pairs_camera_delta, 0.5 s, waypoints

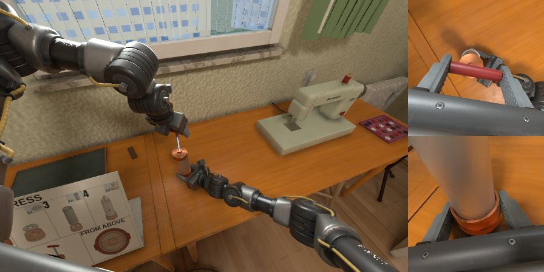R -94 164 794, -72 -16 68, 63 -56 54, 64. L -96 -17 588, 16 34 93, 93 26 -25, 69. Base. Camera 1460, 0 -70 -72

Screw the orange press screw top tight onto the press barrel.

R: position x=-2 y=+1 z=+0 rotation rx=-0.1 ry=+0.1 rz=+0.0 grip=-14 | L: position x=-6 y=+1 z=-1 rotation rx=+0.0 ry=+0.5 rz=+0.2 grip=-11 | base forward=+0 left=+0 turn_left=+0.0
